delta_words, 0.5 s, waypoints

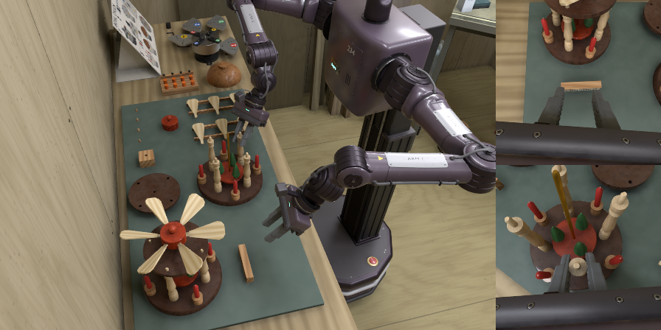R -29 981 1044, -36 82 -44, -78 0 63, 20. L 52 931 659, -61 79 -6, -9 0 100, 37. Base. Camera 1127, 0 72 69, 100 0 0

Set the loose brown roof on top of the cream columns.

R down 1 tipaway 0 open 14 L right 0 B500500500
